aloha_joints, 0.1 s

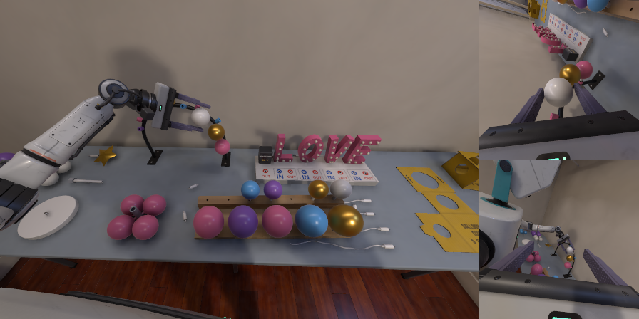R joints 7 41 64 142 -43 85 -20, 241 -210 510, 40 92 -7, 90 -37 25, 128. L joints 54 50 -38 83 -84 58 -117, 647 228 290, 55 -66 -52, -46 29 -84, 78. Torso joints 387. Base. Head 9 45. Camera 150 13 598, 70 11 -71, 16 -99 0
[0.939, 0.878, -0.667, 1.452, -1.461, 1.010, -2.041, 0.61, 0.122, 0.722, 1.114, 2.481, -0.756, 1.479, -0.348, 1.00, 0.387, 0.000, 0.000, 0.000, 0.157, 0.787]

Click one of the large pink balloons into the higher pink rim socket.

[0.934, 0.893, -0.662, 1.467, -1.456, 1.012, -2.036, 0.61, 0.121, 0.722, 1.114, 2.482, -0.756, 1.479, -0.347, 1.00, 0.387, 0.000, 0.000, 0.000, 0.156, 0.787]
